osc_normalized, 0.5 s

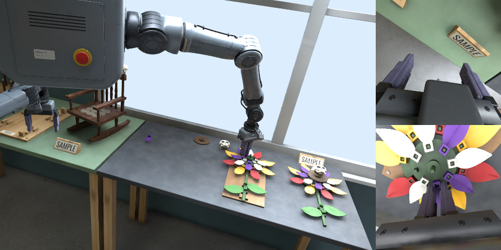R 186 -740 57, 0 0 -100, -32 95 0, 13. L 250 170 123, 0 0 -100, 0 -100 0, 94. Base. Camera -874 -181 739, 87 -21 -45, -17 -98 13

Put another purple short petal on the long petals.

[-0.002, -0.002, -0.032, -0.002, -0.006, 0.000, 0.82, 0.000, 0.000, 0.000, 0.000, 0.000, 0.000, -1.00, 0.000, 0.000, 0.000]
